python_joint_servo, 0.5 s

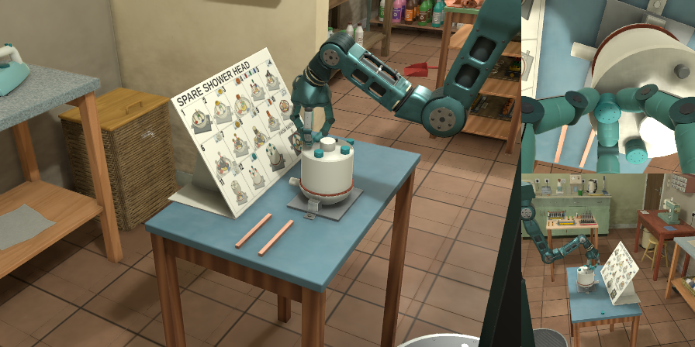R joints 34 12 110 -12 -83 -164, 407 -250 163, 0 0 -100, -60 80 0, 15, tips 0 -17 152, 14 8 151, -13 8 151. Torso joints 801. Base. Camera 725 985 766, -13 -87 -48, -99 17 -2
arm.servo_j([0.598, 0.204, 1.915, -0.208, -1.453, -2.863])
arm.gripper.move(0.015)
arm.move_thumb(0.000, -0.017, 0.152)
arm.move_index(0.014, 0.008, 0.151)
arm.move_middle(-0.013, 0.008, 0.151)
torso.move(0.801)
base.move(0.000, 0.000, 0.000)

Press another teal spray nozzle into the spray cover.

arm.servo_j([0.598, 0.203, 1.913, -0.208, -1.452, -2.863])
arm.gripper.move(0.022)
arm.move_thumb(0.000, -0.020, 0.152)
arm.move_index(0.016, 0.010, 0.151)
arm.move_middle(-0.015, 0.009, 0.152)
